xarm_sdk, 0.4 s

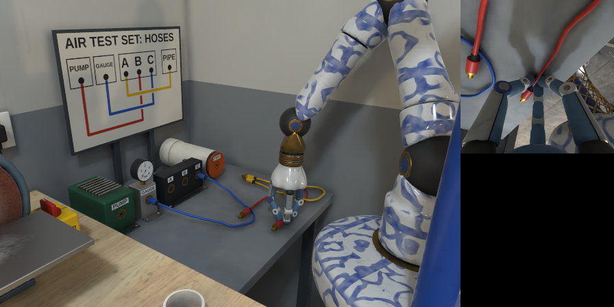R 371 65 16, -2 6 -100, -89 -46 -1, 4, tips 0 -13 148, 8 5 147, -5 5 148. Base. Camera -265 607 506, 80 -48 -36, -51 -86 1
arm.set_servo_cartesian([370.8, 65.4, 16.1, -179.3, 3.4, -62.6])
arm.set_gripper_position(25)
arm.move_thumb(0.0, -13.5, 148.2)
arm.move_index(7.6, 5.3, 147.2)
arm.move_middle(-5.1, 5.4, 148.2)
base.move(0.0, 0.0, 0.0)

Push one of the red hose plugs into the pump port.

arm.set_servo_cartesian([370.1, 66.4, 21.1, -179.6, 3.6, -62.6])
arm.set_gripper_position(312)
arm.move_thumb(0.0, 24.7, 118.7)
arm.move_index(-32.7, -19.1, 103.0)
arm.move_middle(34.0, -19.7, 101.5)
base.move(0.1, 0.0, 0.0)
